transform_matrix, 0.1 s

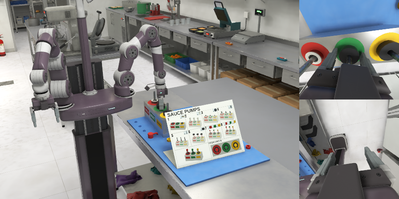R 359 -311 345, 0 0 -100, 0 -100 0, 94. L 36 436 153, 0 0 -100, 93 -36 0, 72. Base. Camera 1901 -415 1023, -86 36 -37, 40 92 -4
right matrix: 1.000 0.000 -0.001 0.359 0.000 -1.000 0.000 -0.311 -0.001 0.000 -1.000 0.345; gripper: 0.094
left matrix: 0.362 0.932 -0.003 0.036 0.932 -0.362 0.003 0.436 0.002 -0.004 -1.000 0.153; gripper: 0.072
base: 0.000 0.000 0.000

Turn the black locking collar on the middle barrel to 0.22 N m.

left matrix: -0.078 0.997 -0.003 0.036 0.997 0.078 0.010 0.436 0.010 -0.002 -1.000 0.154
